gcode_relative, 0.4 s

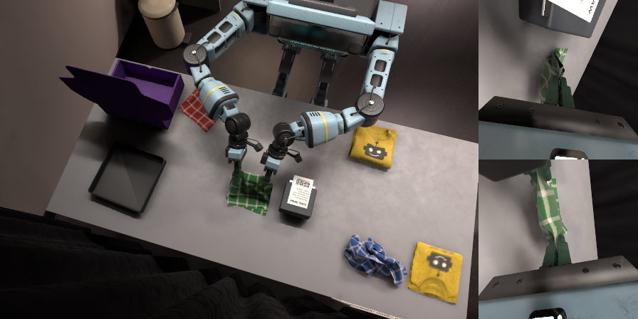R 729 -146 887, 70 18 -69, 70 -1 71, 3. L 729 -36 887, 71 -10 -69, 70 1 72, 4. Base. Camera 1033 4 2142, -28 -12 -95, -28 96 -4

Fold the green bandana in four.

T1 G91 G1 X-28.7 Y0.1 Z-30.0 A0.0 B3.9 C-0.1 S5.7
T2 G91 G1 X-28.2 Y0.4 Z-30.0 A0.0 B4.2 C0.0 S5.5
